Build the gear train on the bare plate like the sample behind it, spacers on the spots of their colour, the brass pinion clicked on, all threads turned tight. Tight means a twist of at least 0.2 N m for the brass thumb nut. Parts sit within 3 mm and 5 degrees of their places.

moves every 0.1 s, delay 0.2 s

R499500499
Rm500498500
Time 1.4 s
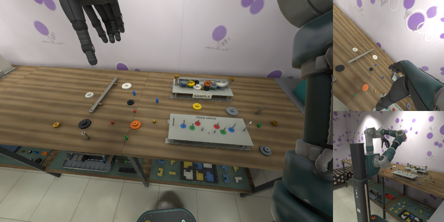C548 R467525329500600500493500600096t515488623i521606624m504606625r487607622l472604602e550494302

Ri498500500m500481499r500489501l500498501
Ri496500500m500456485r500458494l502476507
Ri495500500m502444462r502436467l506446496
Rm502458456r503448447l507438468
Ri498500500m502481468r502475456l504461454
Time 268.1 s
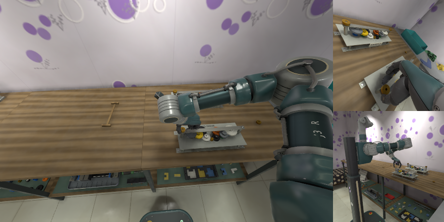C548 R526617338500600500585500553058t512506624i524580625m506580625r490540566l479539559e581541316

R509500506t503505500
R511500502t501507500
R512500497t498508500
R510500492t496508500
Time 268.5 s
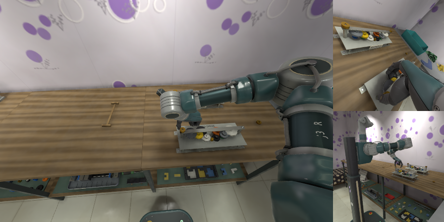C548 R529617341500600500585500553056t520508624i524580625m506580625r490540566l479539559e584541314

R508500488t492508500
R505501484t489506500
R500501483t487501500
R493502484t486494500
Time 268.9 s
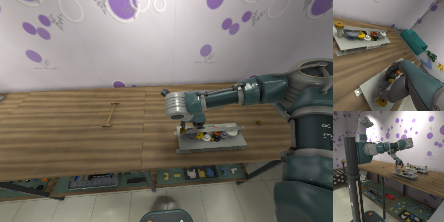C548 R532616339499600500585500552045t525519624i524580625m506580625r490540566l479539559e586541312

R487502489t490490500
R485501494t494487500
R485500499t499487501e486498507
R486500502t503489501
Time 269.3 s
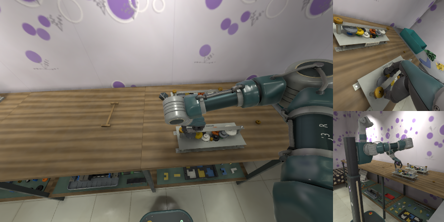C548 R530617335500600500585500553044t508521623i524580625m506580625r490540566l479539559e585541314

R490500503t506494501
Rt506498501
Rt505503500
Rt503505500
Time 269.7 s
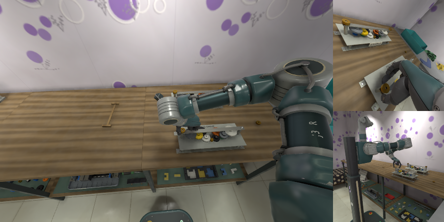C548 R526618336500600500585500553057t512508624i524580625m506580625r490540566l479539559e581542316

hold
R499500501t501503500
R499500507t501503500
R501499511
R504499512t502505500
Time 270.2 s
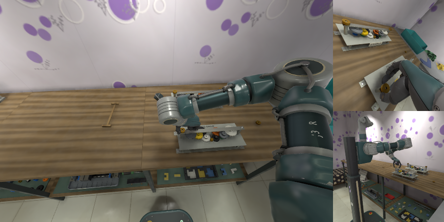C548 R526618336500600500585500553054t514511624i524580625m506580625r490540566l479539559e581542316

R508499509t503507500
R511500506t502509500
R513500500t500510499
R513500495t497510499
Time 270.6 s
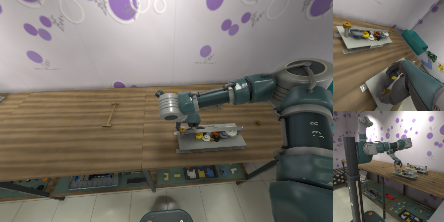C548 R527618340500600500585500553057t516508625i524580625m506580625r490540566l479539559e582542316

R510500490t494508499
R506500486t491504500
R501500484t490499500
R496501485t491494500
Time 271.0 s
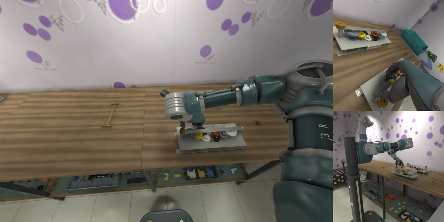C548 R532618339500600500585500553043t521522623i524580625m506580625r490540566l479539559e587542312

R490501488t493490501
R486501492t496488501
R485500497t500487501e489498506
R486500502t503488501
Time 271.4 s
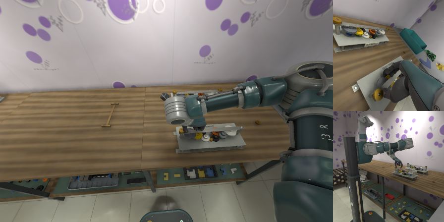C548 R531618335500600500585500553041t511523623i524580625m506580625r490540566l479539559e585542313

R489500507t506492501
R493500510t507496501
R499500511t506500500
R503500510t504502500
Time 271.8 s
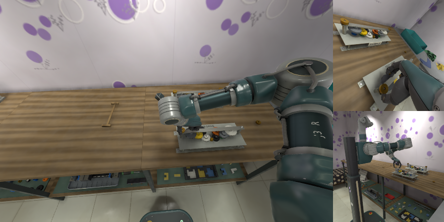C548 R526617336500600500585500553056t510509624i524580625m506580625r490540566l479539559e581542316

R507500508t503504500
R510500504t501506500
R511499500t499507500
R511499495t497508500
